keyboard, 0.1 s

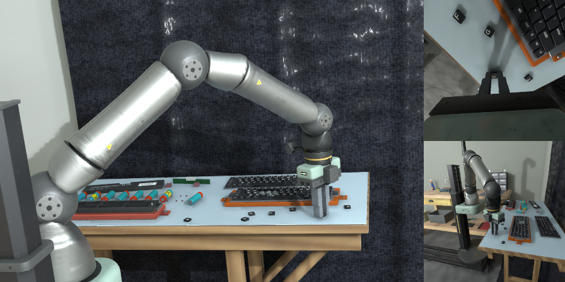R 209 531 1442, 0 100 0, 72 0 69, 14. Camera 548, -2 23 97, 99 10 0

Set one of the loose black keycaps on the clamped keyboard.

> a1 r8 w2 e1 x3
